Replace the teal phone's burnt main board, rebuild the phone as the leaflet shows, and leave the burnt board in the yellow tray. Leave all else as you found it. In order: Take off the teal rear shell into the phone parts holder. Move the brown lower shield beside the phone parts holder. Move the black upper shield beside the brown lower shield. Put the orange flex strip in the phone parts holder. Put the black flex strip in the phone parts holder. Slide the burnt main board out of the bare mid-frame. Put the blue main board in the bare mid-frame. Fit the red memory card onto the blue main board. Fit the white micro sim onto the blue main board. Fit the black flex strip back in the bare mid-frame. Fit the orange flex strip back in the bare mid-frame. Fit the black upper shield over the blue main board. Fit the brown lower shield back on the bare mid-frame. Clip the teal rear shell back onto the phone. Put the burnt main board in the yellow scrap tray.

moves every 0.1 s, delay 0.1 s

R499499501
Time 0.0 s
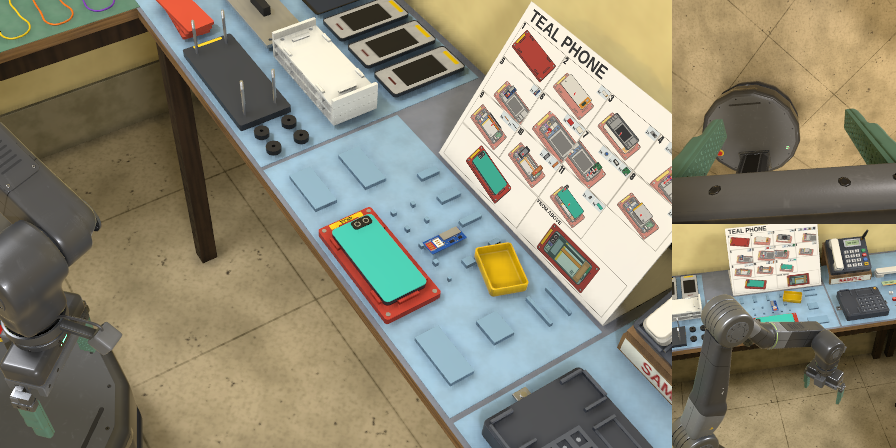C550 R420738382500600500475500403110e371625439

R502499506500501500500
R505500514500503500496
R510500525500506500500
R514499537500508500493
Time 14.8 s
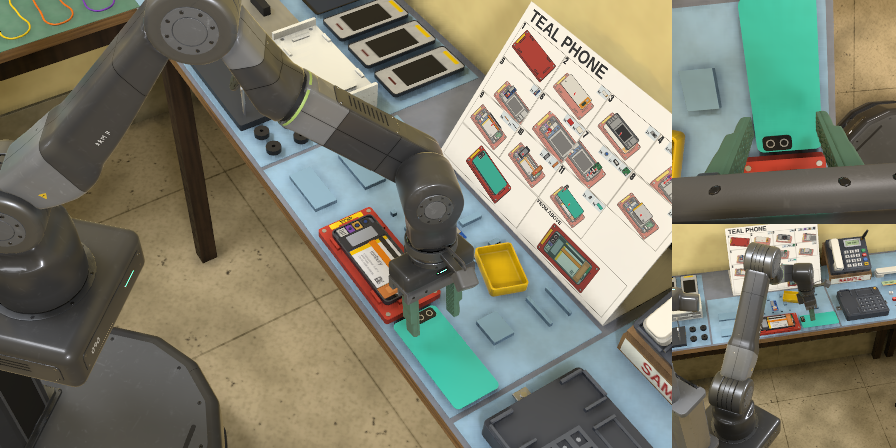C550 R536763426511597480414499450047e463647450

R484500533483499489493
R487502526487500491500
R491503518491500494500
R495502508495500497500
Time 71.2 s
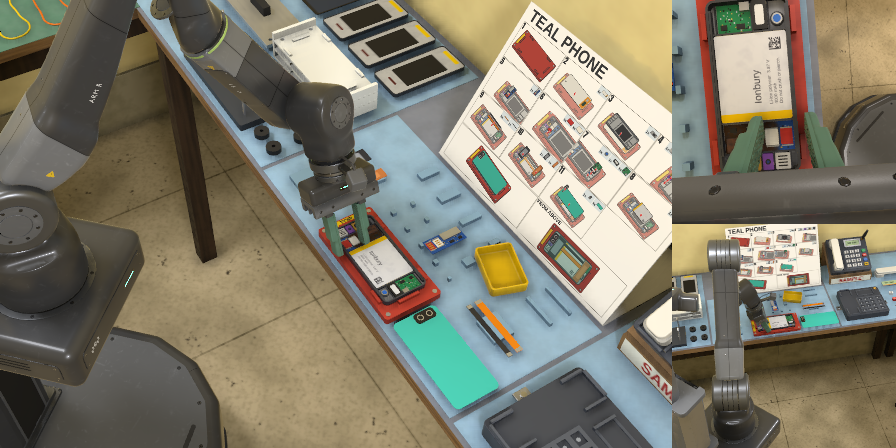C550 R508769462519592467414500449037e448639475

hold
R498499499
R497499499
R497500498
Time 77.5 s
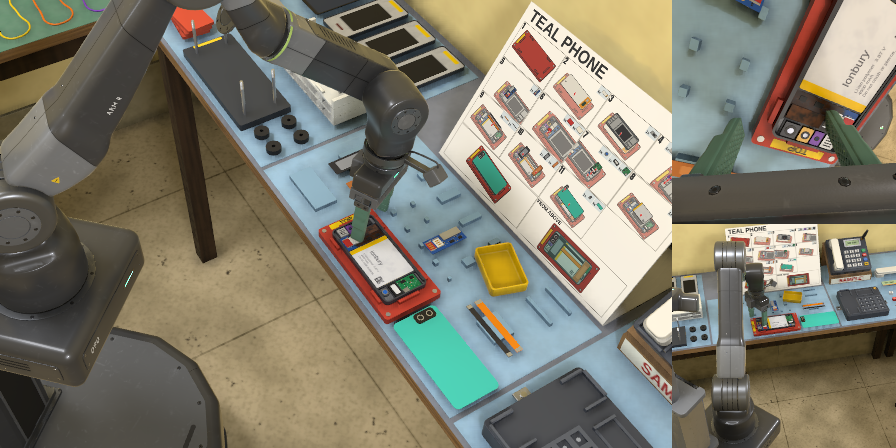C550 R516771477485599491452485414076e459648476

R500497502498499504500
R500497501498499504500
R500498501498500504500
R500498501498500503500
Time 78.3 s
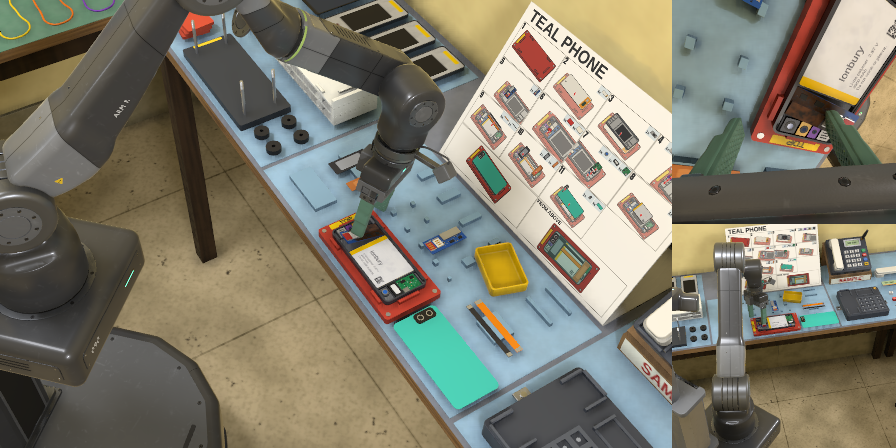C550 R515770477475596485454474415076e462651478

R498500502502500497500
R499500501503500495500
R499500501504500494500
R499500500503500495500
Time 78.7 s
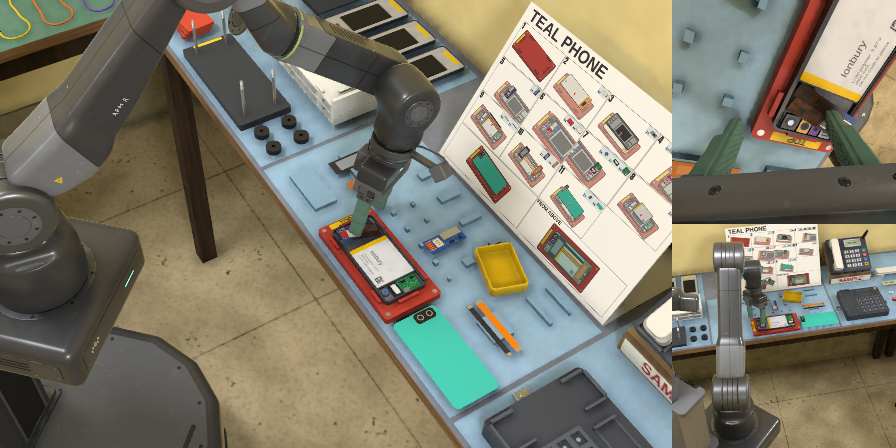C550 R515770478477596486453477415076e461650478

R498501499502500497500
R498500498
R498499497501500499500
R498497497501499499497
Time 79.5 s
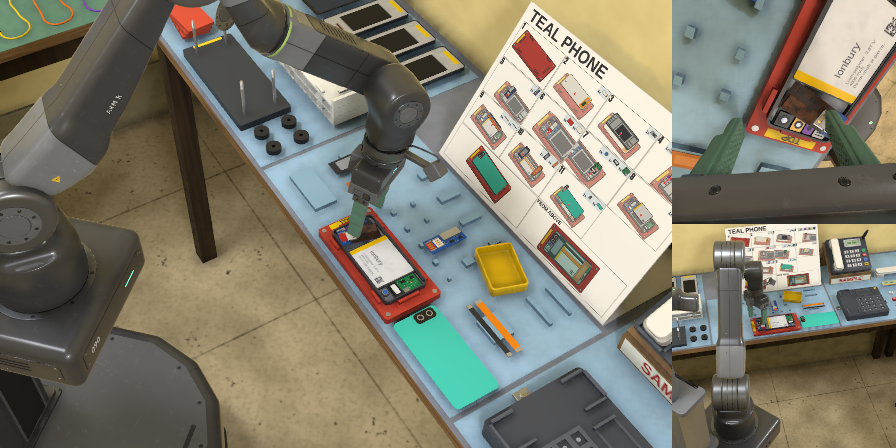C550 R514768477483598490456483412071e457646476

R493496491511469500500
R493497490511466501486
R493497490511467503500
R493497491510470504494
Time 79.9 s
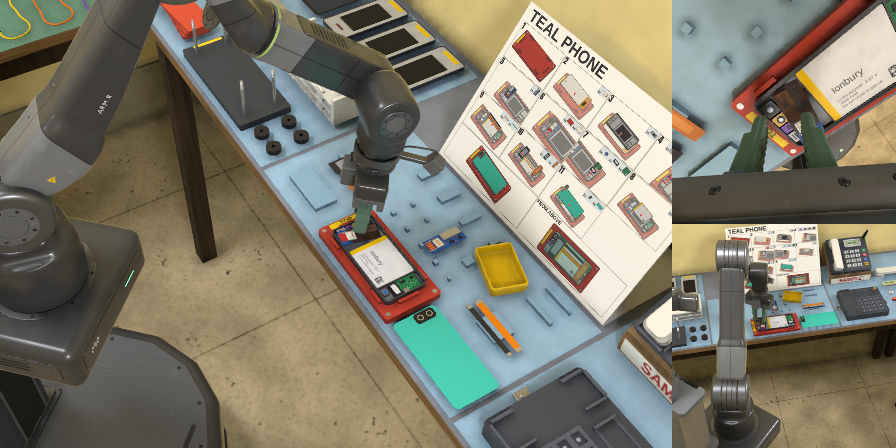C550 R511766473485599498498498400026e454642471

R495497493507477503500
R496498496504485502500
R497499498502492502500
hold
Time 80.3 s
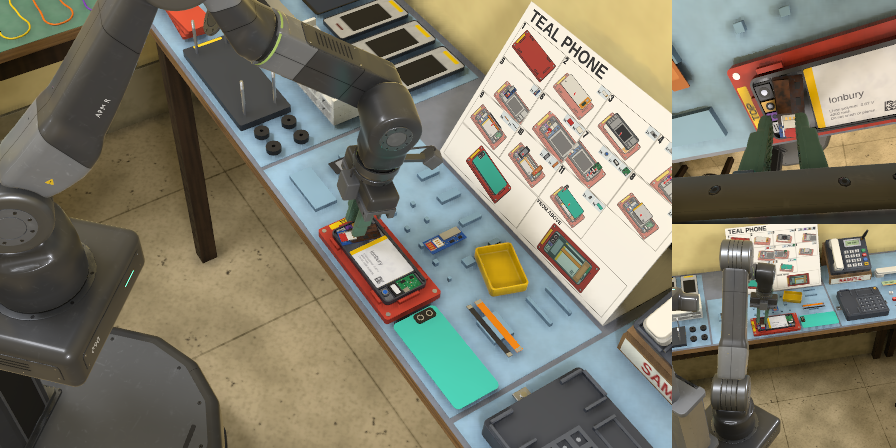C550 R509765470481598503532509406020e455642468

R499499499500500500500
hold
R499499500
hold
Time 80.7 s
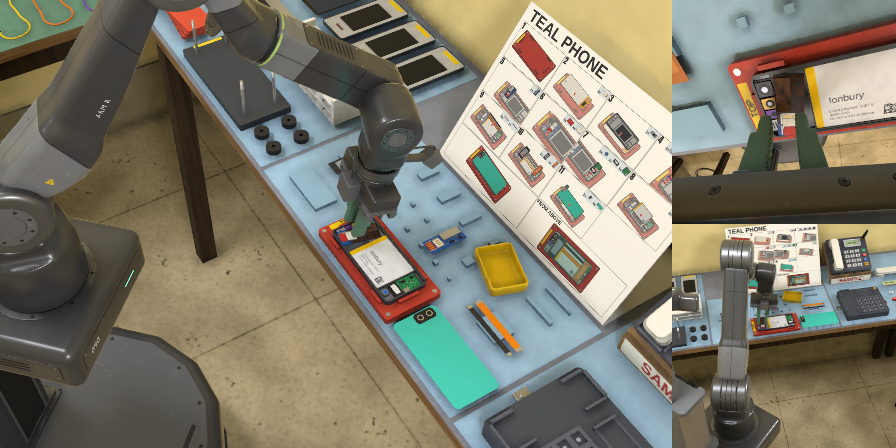C550 R509765470480598503534510407020e455642468

hold
R499500500
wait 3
R499503500500501500500
R499506500500502500500
R499507499
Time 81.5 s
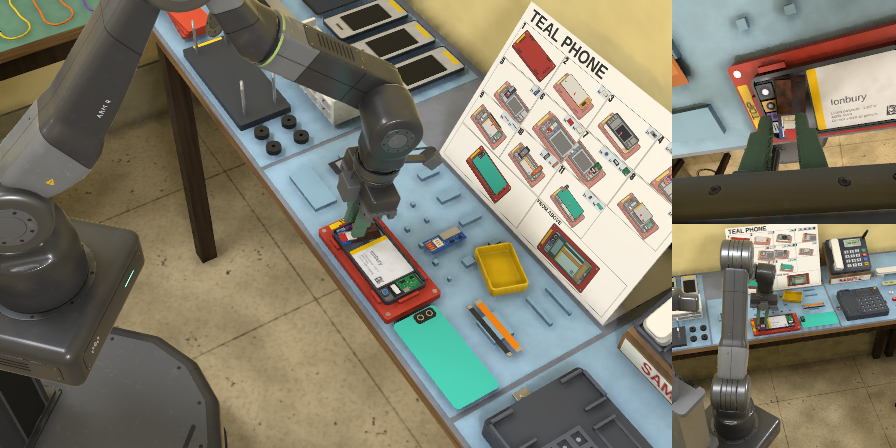C550 R509767470480598503534510406020e456643468

R499505499
R499503499
hold
hold
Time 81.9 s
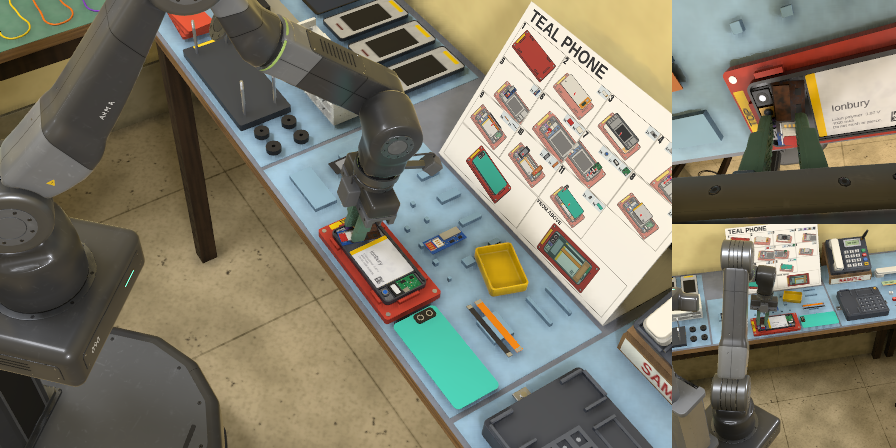C550 R509769470480598503533510406020e457644468

R499500500500500499497
hold
hold
hold
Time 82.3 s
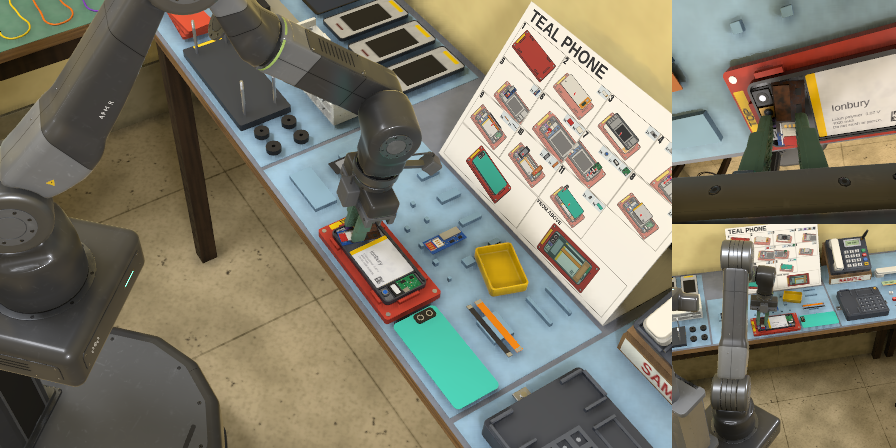C550 R509769470480598503533510406020e457644468

hold
R499499499500500500497
hold
R499499500500500500497
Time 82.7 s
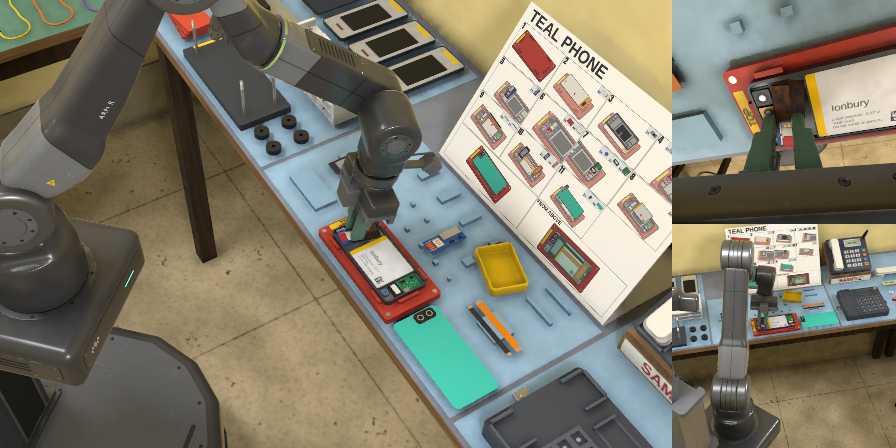C550 R509769470480598503533510406014e457644468

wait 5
R499500499
hold
hold
R498496500
R496494503
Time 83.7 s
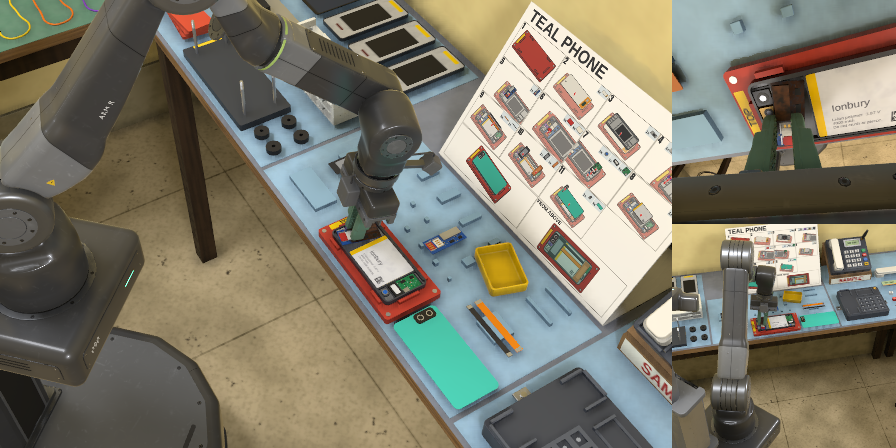C550 R509769470480598503533510406013e457644468

R492495512499497498500
R487498521498495497500
R485501525498494497500
R485503524499494497500
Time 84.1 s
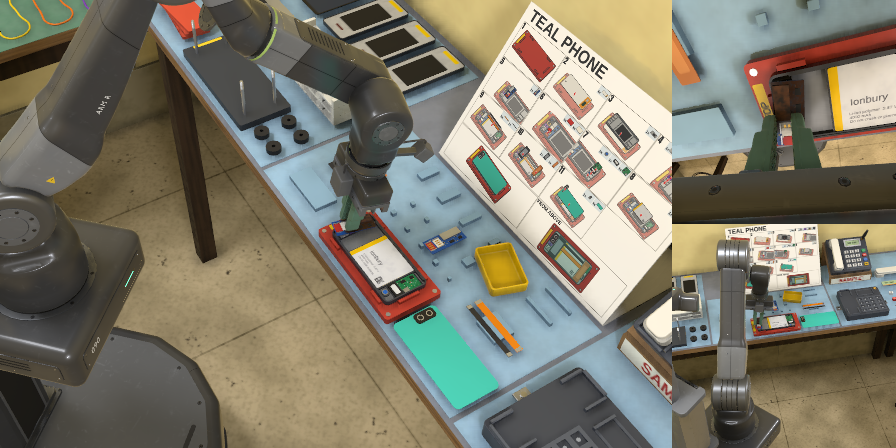C550 R505767477483598500538507408013e452641473

R486504524499495497500
R486505524499495496500
R485505524498494496500
R485503523499494497500
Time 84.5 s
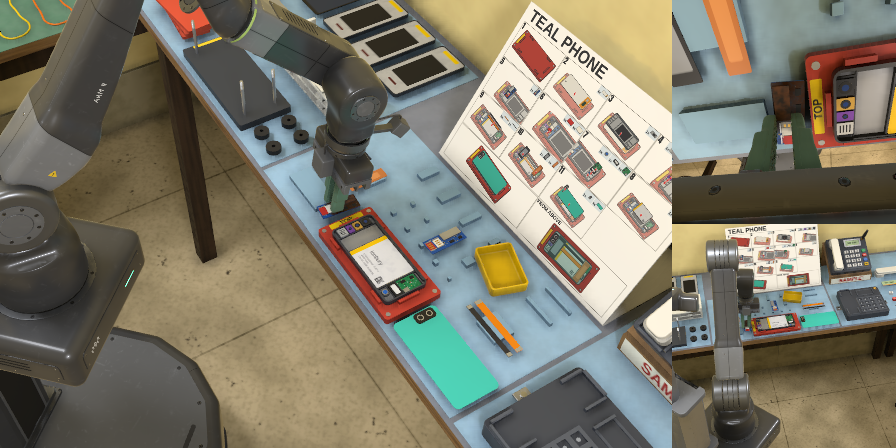C550 R500769486487599497544503411013e449640478

R489503517499496498500
R493505510500497498507
R496504504500499499500
hold
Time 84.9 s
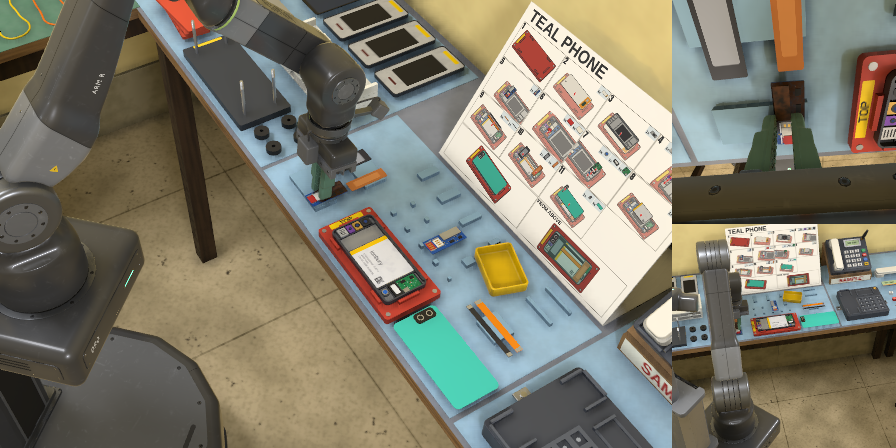C550 R496771494491599495551500414013e445640484

hold
hold
hold
R500492499
R504485497
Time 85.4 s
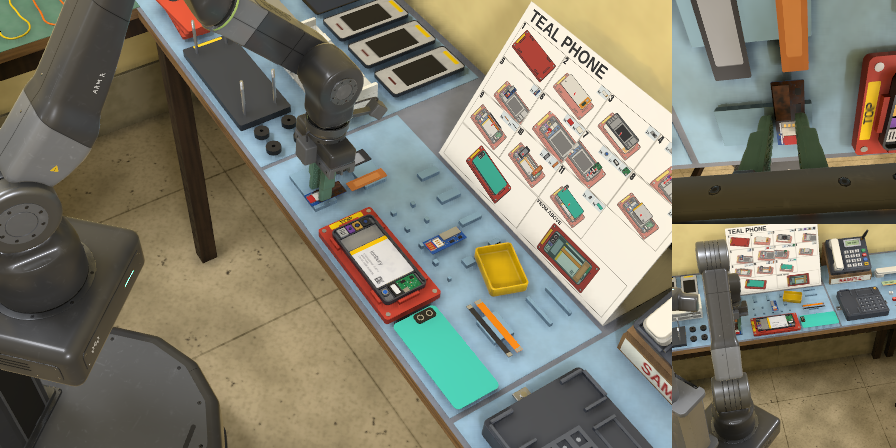C550 R496772494491599495551500414020e446640484

R515484491
R528487485
R538491479
R543493476
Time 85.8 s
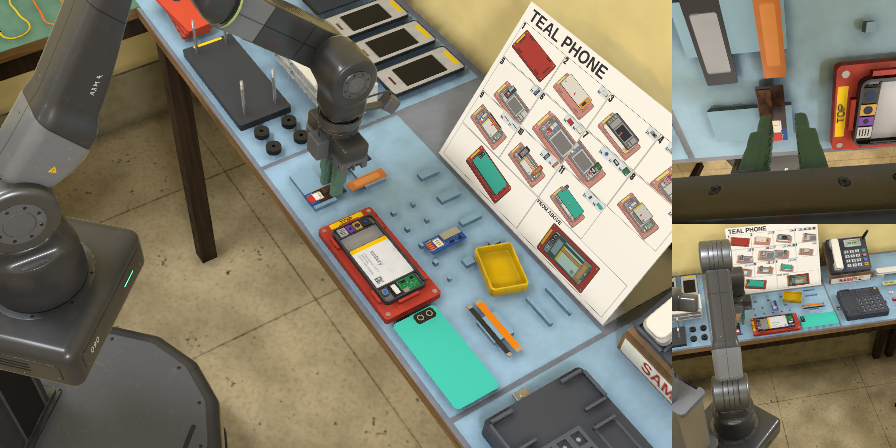C550 R502766491491599495551500414020e446639481

R545496474
R546498475500499500497
R543500476500499500497
R540502477
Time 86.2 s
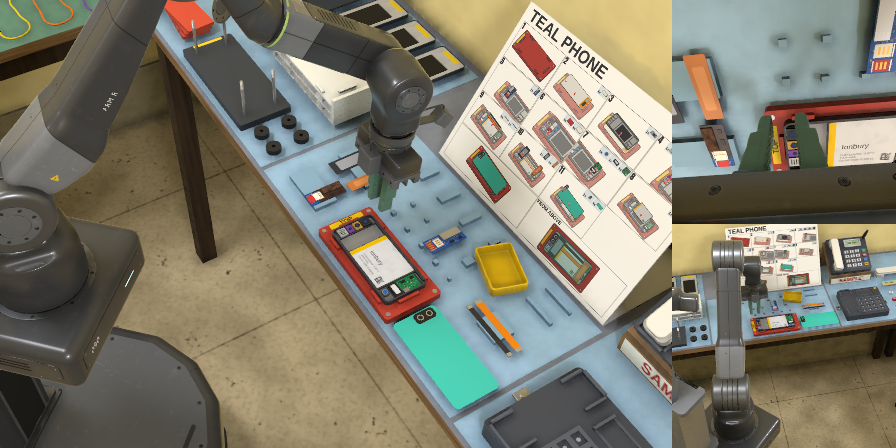C550 R522764481491599495551500414020e457646475

R536505479500500499497
R532508482
R525507486
R516505490
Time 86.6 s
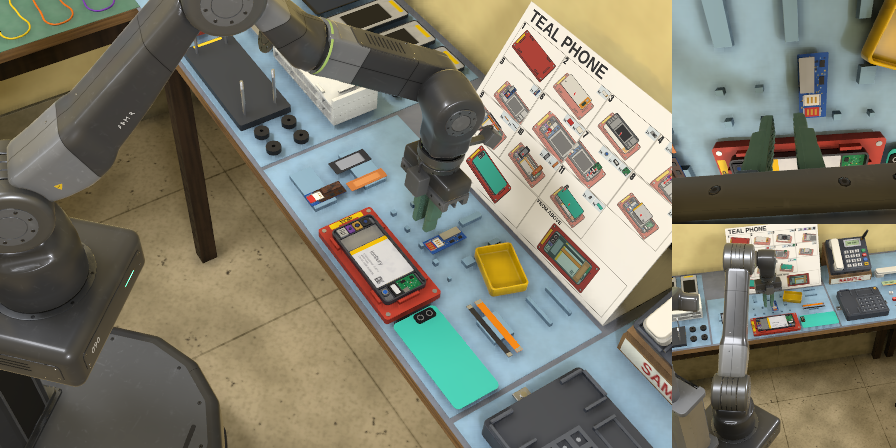C550 R539767472491599495551501414017e468655471

R507502496
hold
R499499499
R499499499
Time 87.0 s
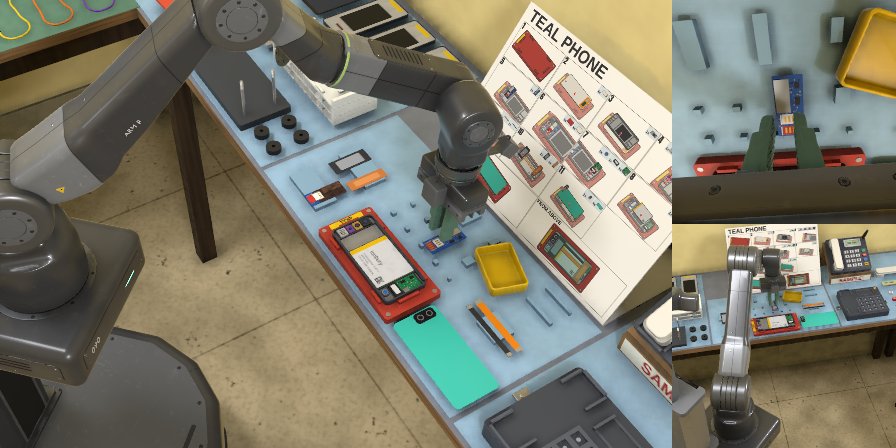C550 R543768469491599495551500414017e471659470

R499500499
R499504500
R499507499
R499508499
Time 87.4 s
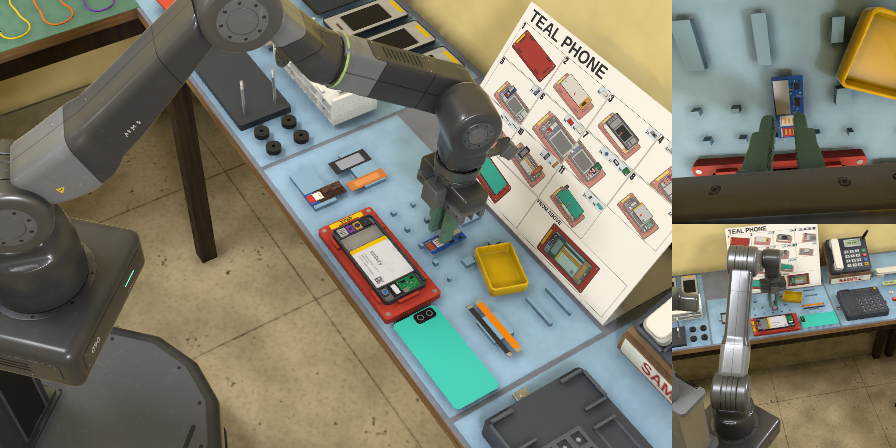C550 R543770469491599495551500414017e471659470

R499507499
hold
hold
R499501500500500500497
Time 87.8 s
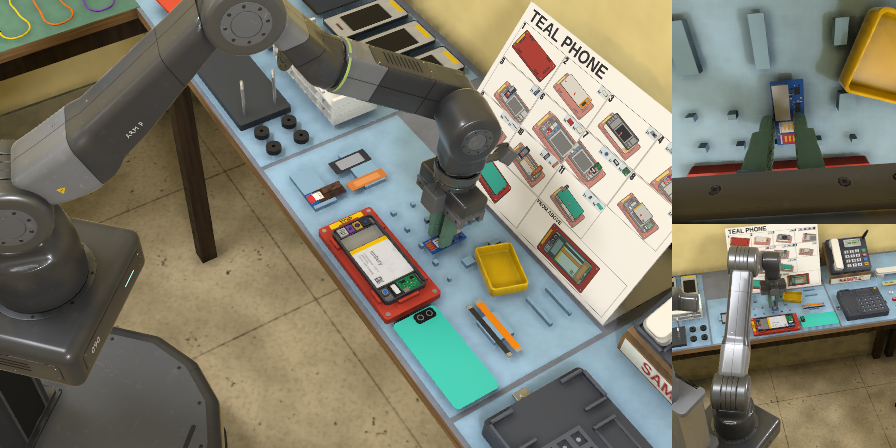C550 R543772469491599495551500414017e472660471

R499501500500500500496
hold
R499501499
hold
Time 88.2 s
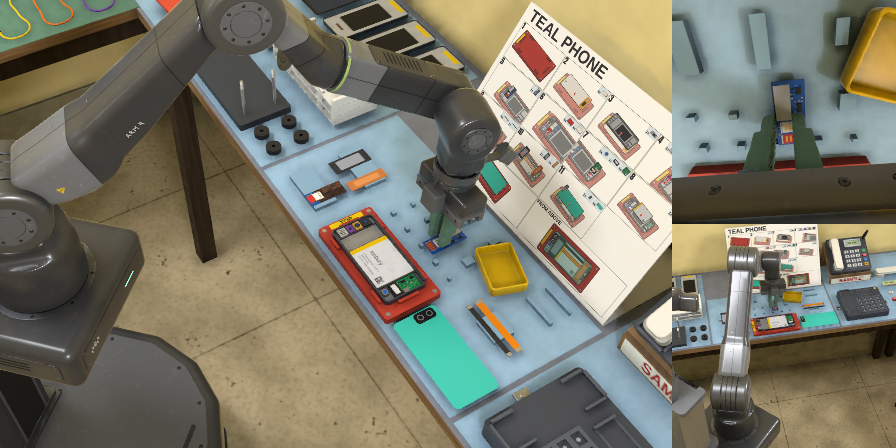C550 R543772469491599495551500414015e472660471

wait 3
R499500499
hold
hold
R499496499
R498491499
R492486499500500499500
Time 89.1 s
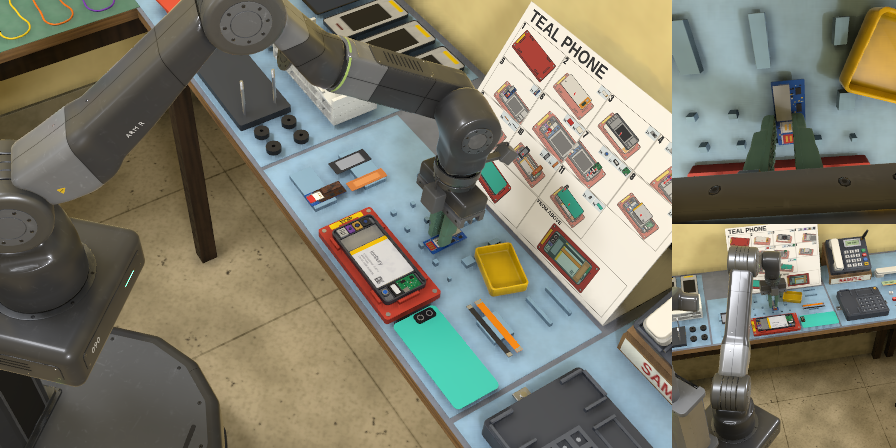C550 R543770469491599495551500414015e472659471

R483485500501500498500
R472487500502500497500
R463491500502500497500
R458495500502500497500
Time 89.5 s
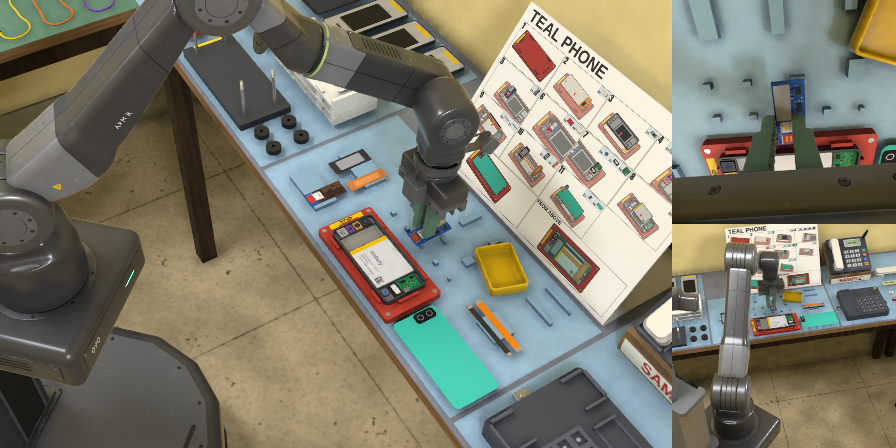C550 R532765469495600497551500414015e463649469

R458498501502500497500
R461500500502500497500
R465502500502500497500
R473503500501500498500
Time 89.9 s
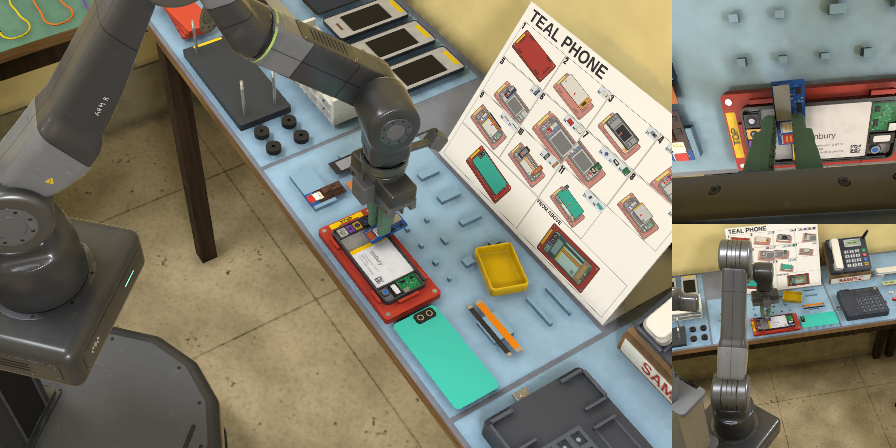C550 R516766470500600500551500414015e452640469

R482502500501501498500
R491501500
R496500499
hold
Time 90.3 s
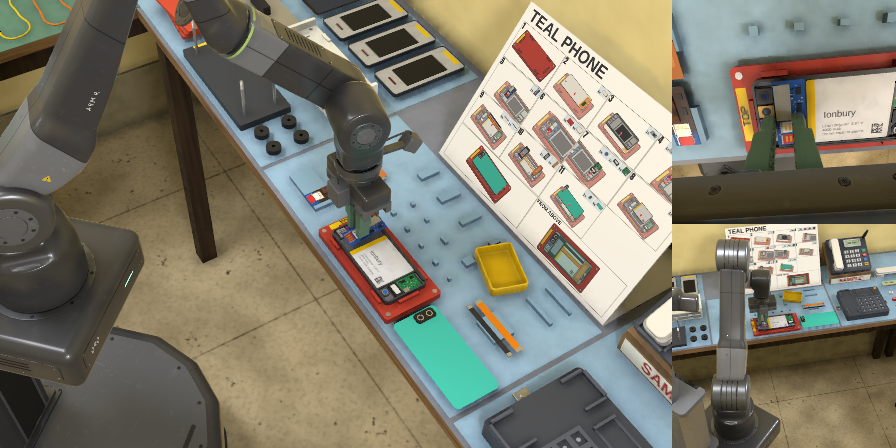C550 R511767470502600501551500414015e449638468

hold
R499502500500499501500
R499504500501499502500
R499505499
R498503499
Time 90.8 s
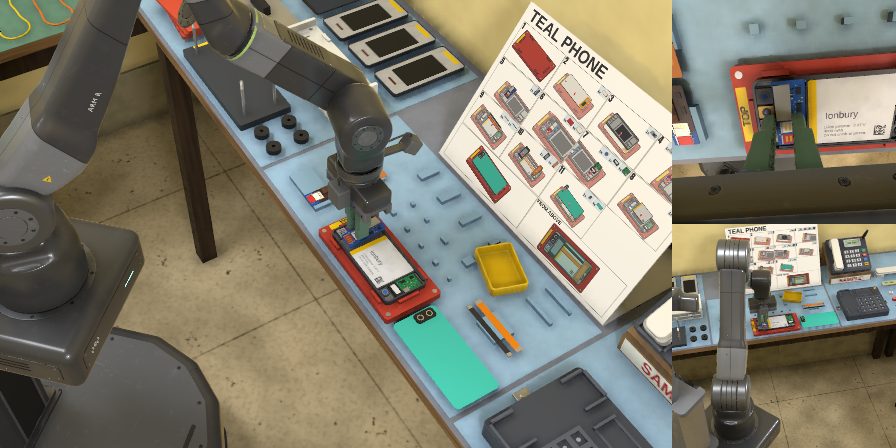C550 R511768470500600501551501414015e451639468

R497501498
R496500498499500500500
R496500498498500503500
R498500499497500506500
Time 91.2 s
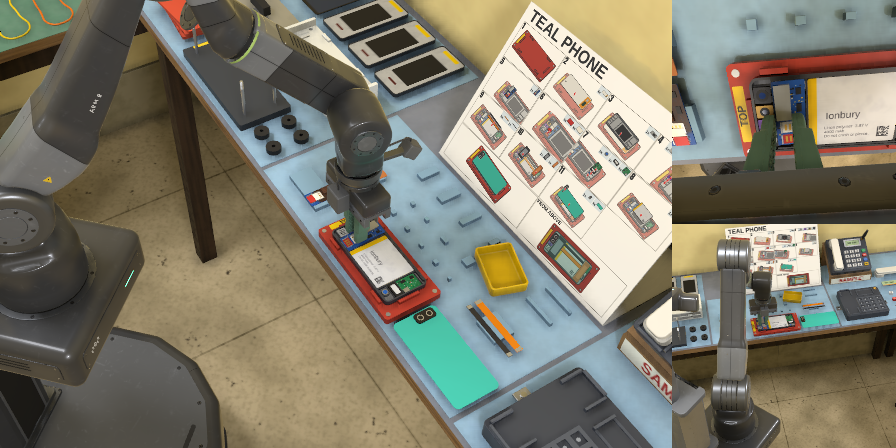C550 R510769469500600501551501414015e451639468

R500500498497500505500
R501500497498500502507
hold
hold
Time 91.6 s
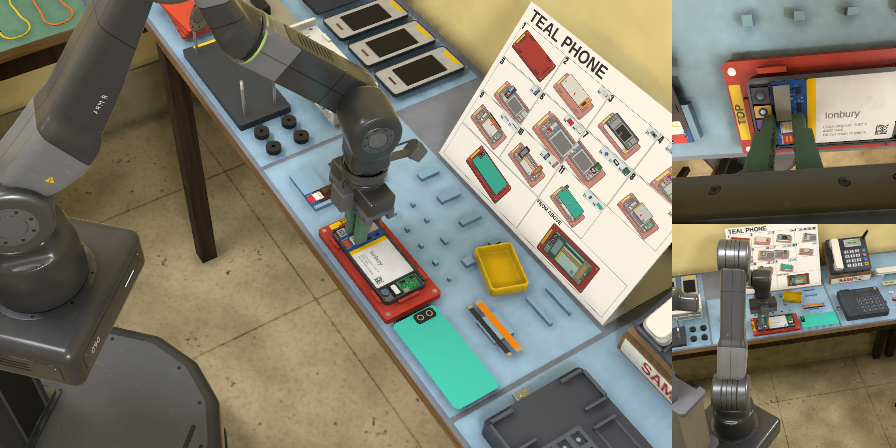C550 R510769468493600497551501414015e453641469

hold
hold
hold
R501494500502500497503
R504490501505500492514
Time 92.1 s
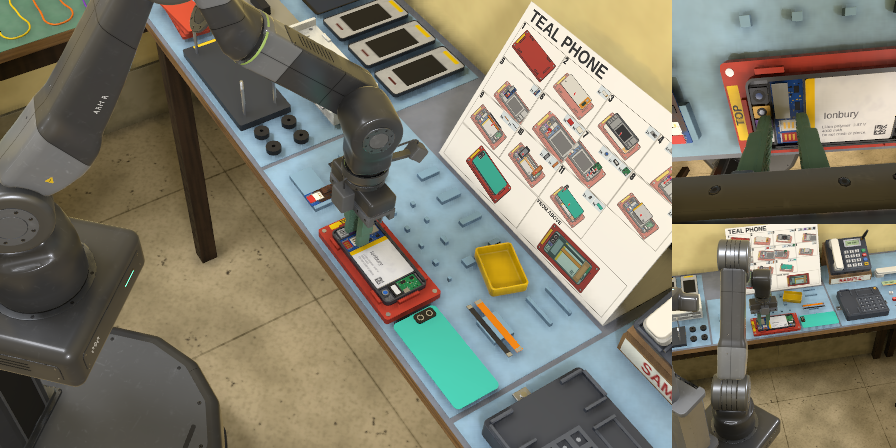C550 R510769468494600497551501414025e452640469

R507489503509501484500
R510490504512501479505
R509492503510500481500
R507495502507500486500
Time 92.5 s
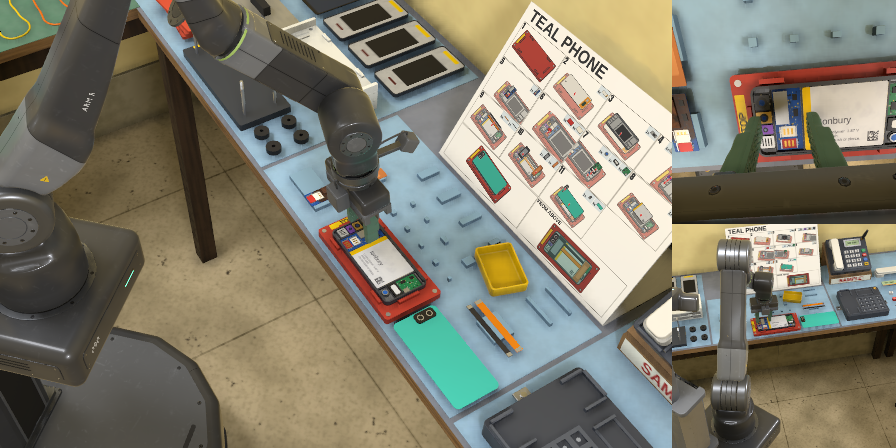C550 R514765470514599509551501414041e446636466

R503497501504500493500
R500499500
hold
hold
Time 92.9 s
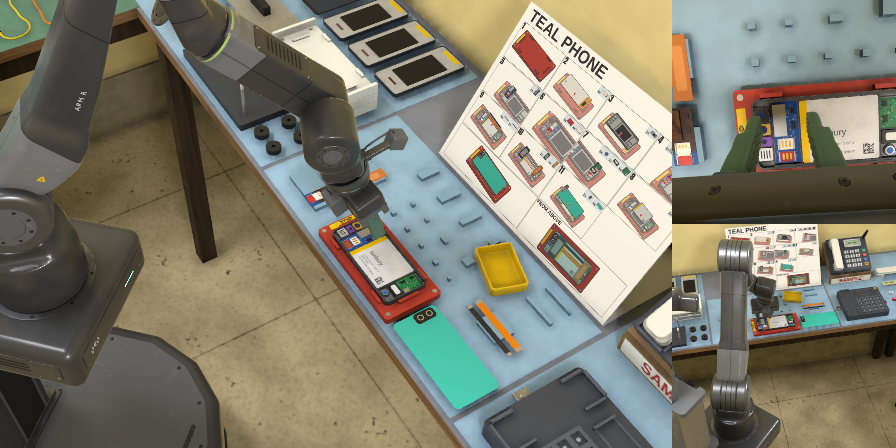C550 R516764470527595515551500414041e444634464

R496498502500506500500
R493498505500512500497
R489497508500520501500
R486497510500526502500
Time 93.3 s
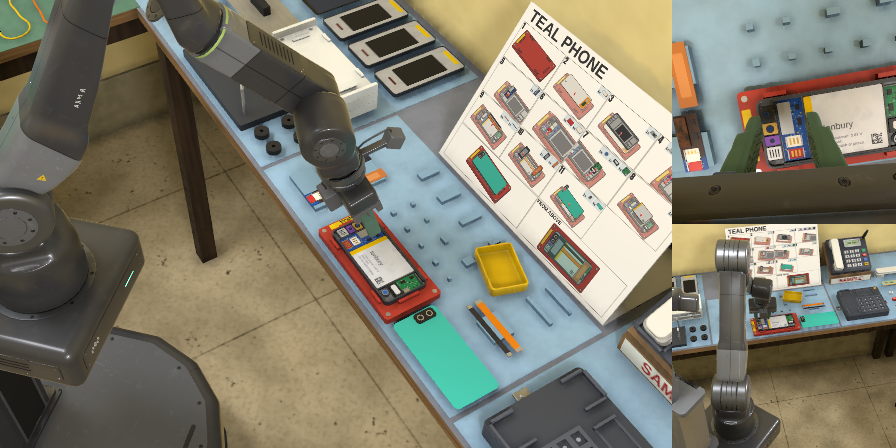C550 R514764472528595512540500408041e443633466

R485497511499529502500
R484498512499530502500
R483499512500532502500
R483499512501534501500
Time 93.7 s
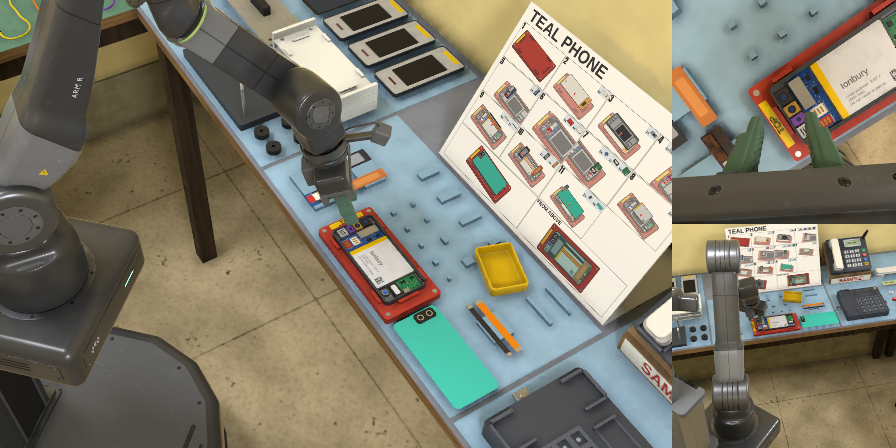C550 R507763477527596498497499400038e438632471

R483499513501534501500
R482500513501534502497
R483502512502533502500
R485505511502531502500
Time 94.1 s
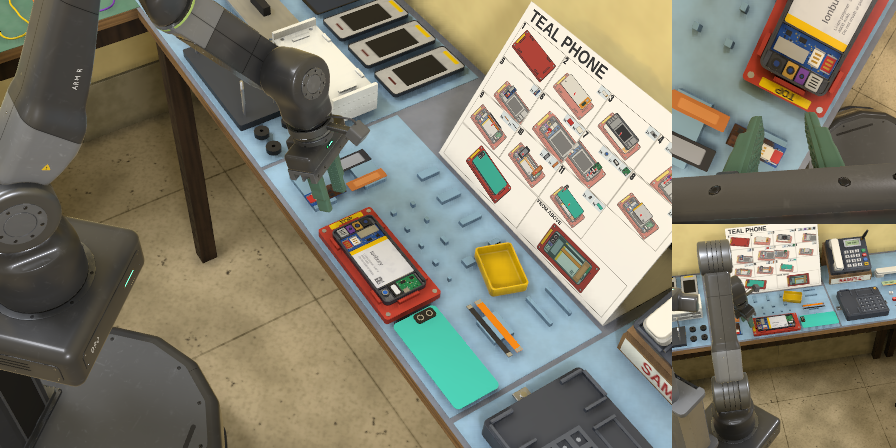C550 R500763483521597487448500414038e435632477

R486508510502528502500
R487511509501525501500
R489509507501519501500
R492506504501513501500
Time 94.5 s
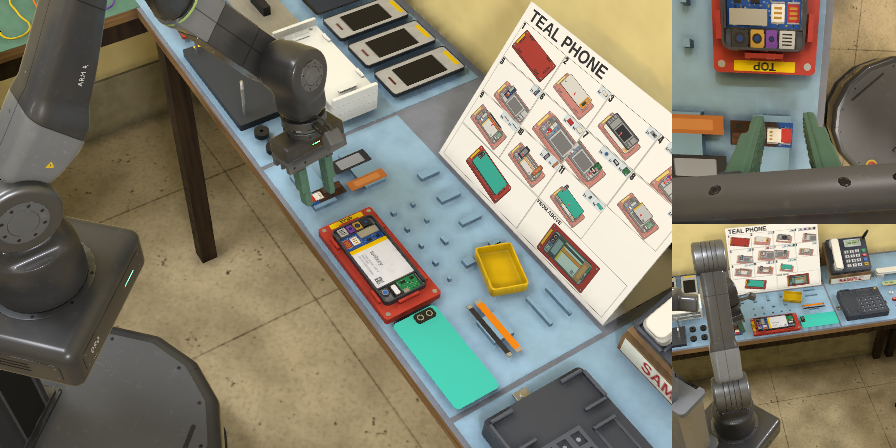C550 R495767487513598482419500442035e436634482

R496503501501507500500
hold
hold
R495503498500500500500
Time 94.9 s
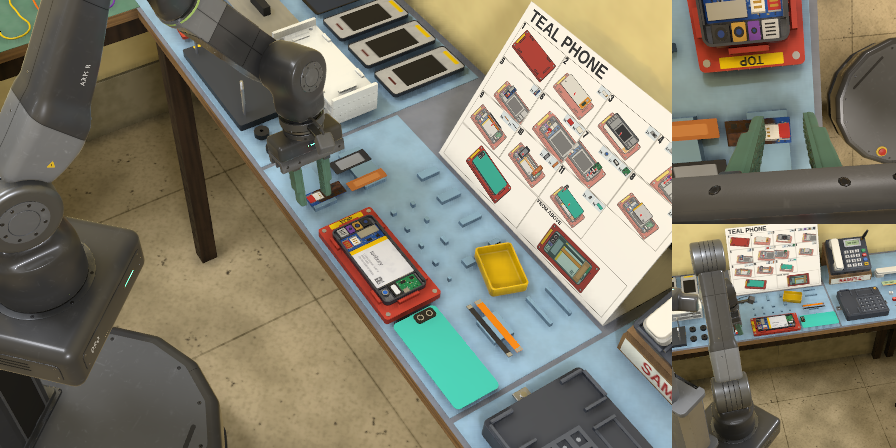C550 R493768488511598482414500449035e437635484

R492506497
R494506497
R498505498
R498503498
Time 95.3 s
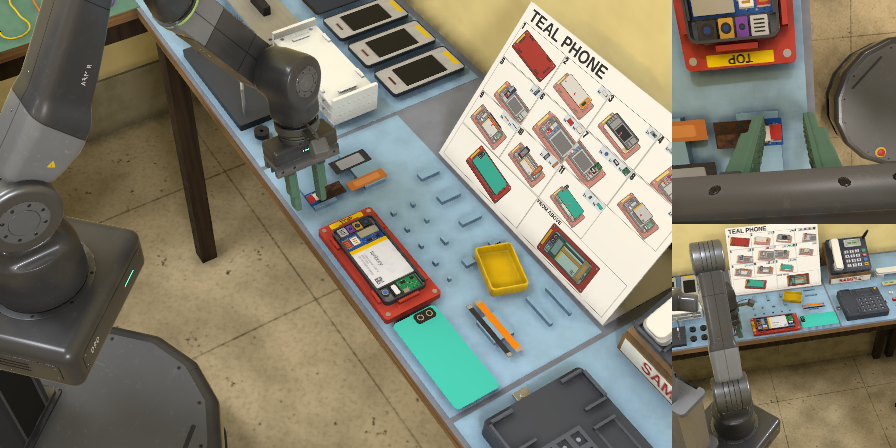C550 R491771487511598482414500449035e438636484

R497501498
R496499498
R496499498
hold
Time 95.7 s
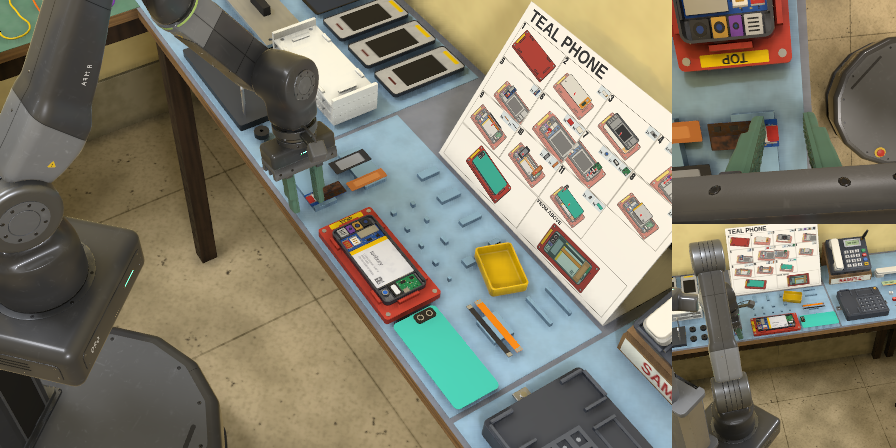C550 R490771487511598482414500449035e438636484

hold
hold
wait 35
R499500498
hold
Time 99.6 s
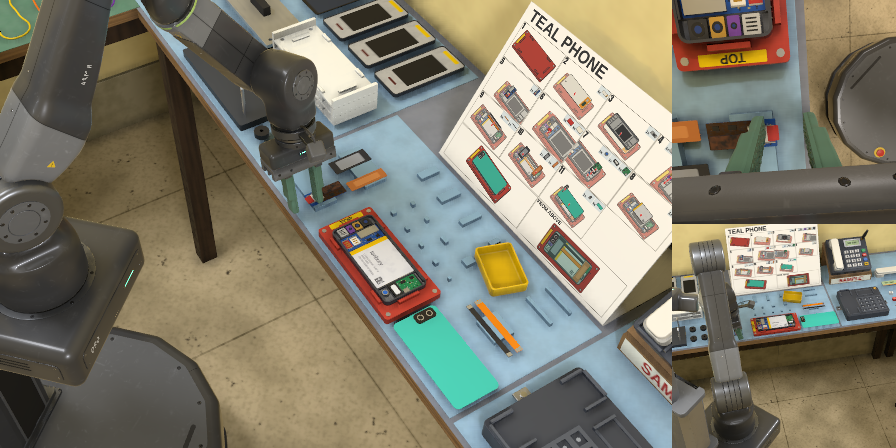C550 R490771487511598482414500449035e438636484

R499499499
R500495500501499500500
R501491501501496501497
R500493501502487502500
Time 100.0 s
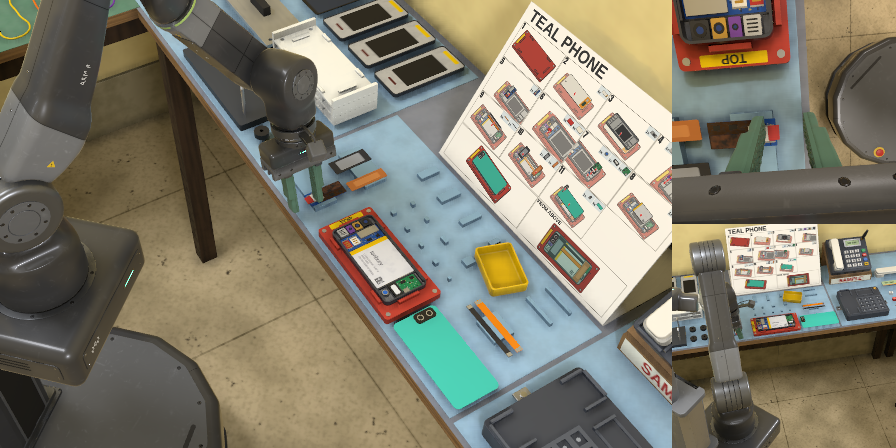C550 R490770487511598482415500448035e437635484

R498497501504477503500
R497499500505471504500
R498499500505467505500
R498499500504466507500
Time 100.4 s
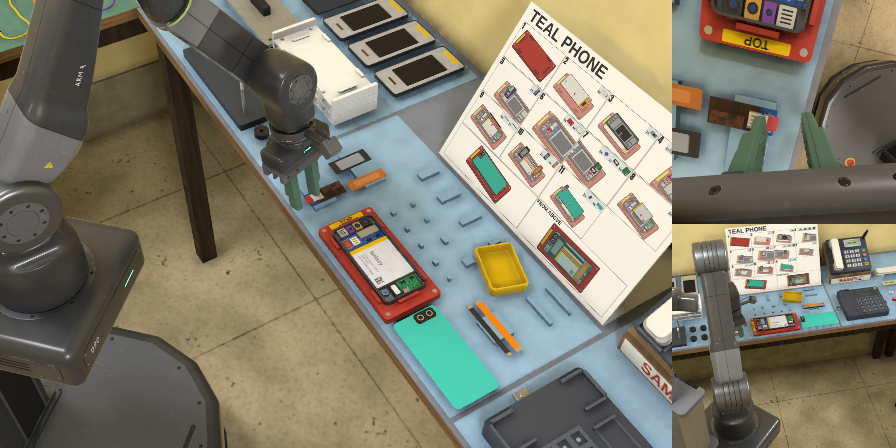C550 R490769487510599492438500421032e436633481

R498499501503465507497
R497499501502465507500
R497499501502465508500
R498499501501465508500
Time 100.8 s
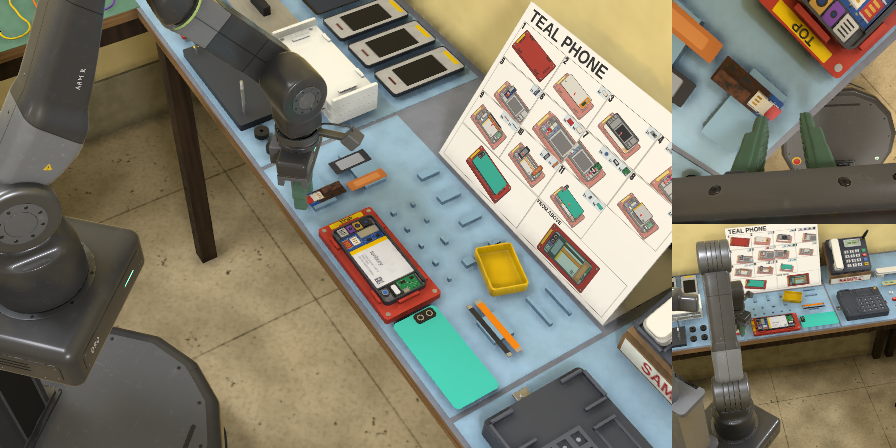C550 R489769488500600500493500400029e438633478

R498499501500466508500
R497499501498468507500
R498499500498472506497
R499499500498479504497
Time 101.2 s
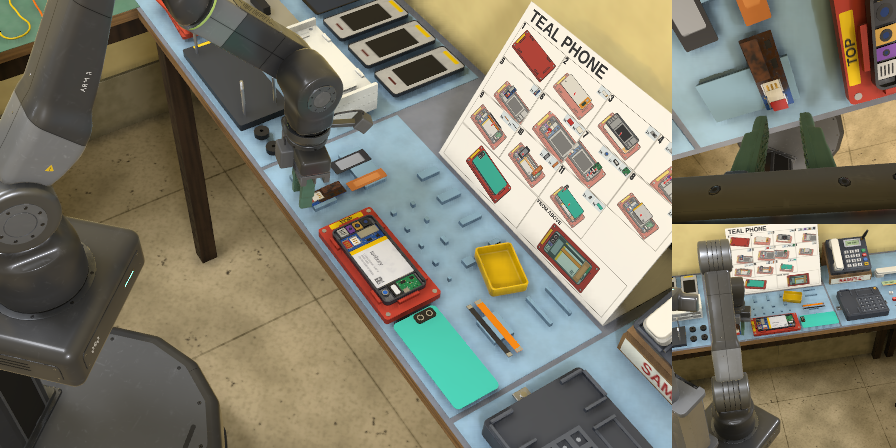C550 R488769489491600497535500406029e440635479

R498499499499487503497
R498499500499494501497
R499499499500498500500
hold
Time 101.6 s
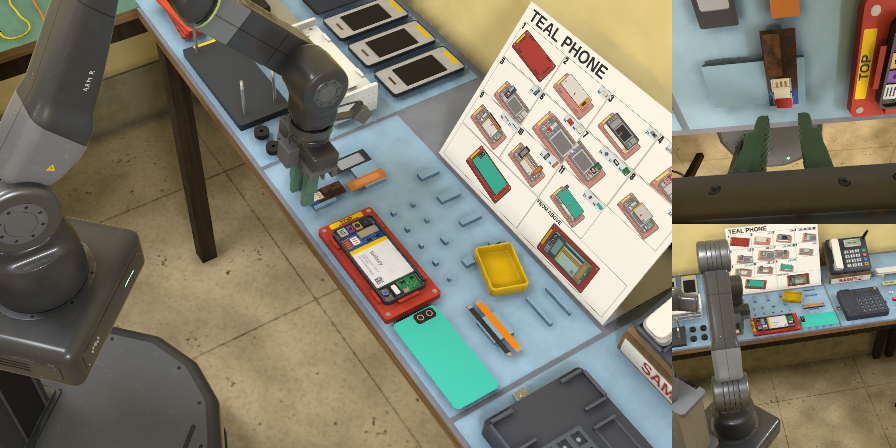C550 R488768489488599493551500414026e441636481

hold
hold
hold
R500504499500501500497
R500508499500502500496
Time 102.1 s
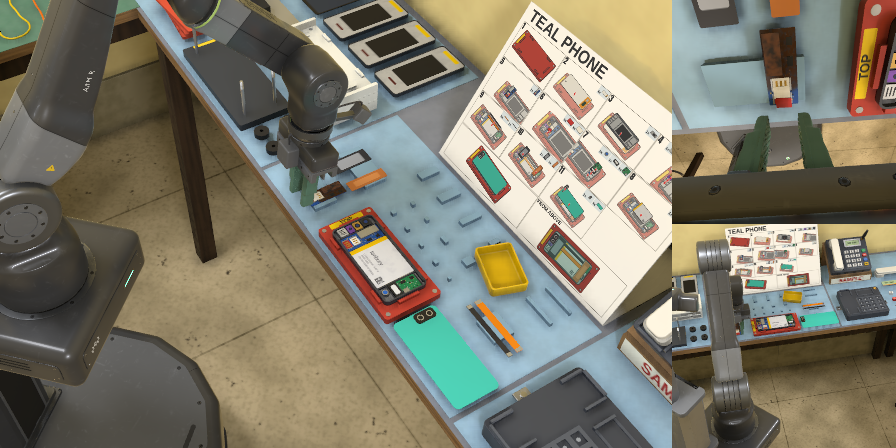C550 R488769489488599493550500414026e441636481

R500508499
R499506499
R500504500
hold
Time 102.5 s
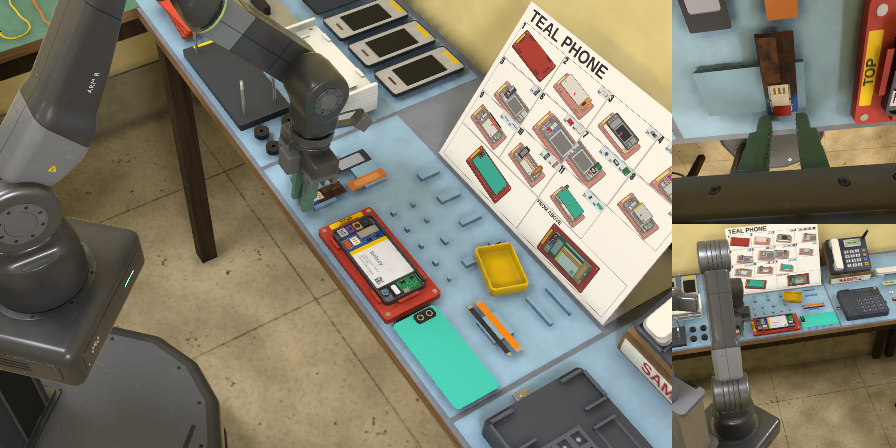C550 R488772489488599493549500413022e443638482

hold
R500499500500500500497
hold
R499500499500500500497
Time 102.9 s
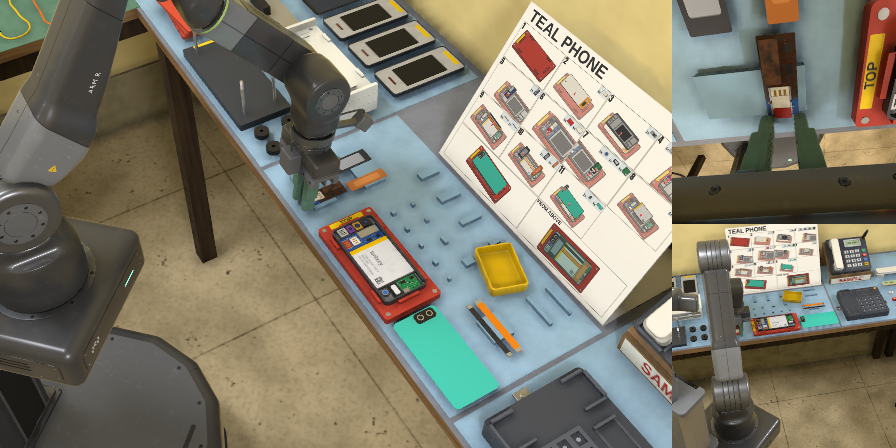C550 R489772489488599493549500413019e444638482

hold
R499499499500500499497
hold
hold
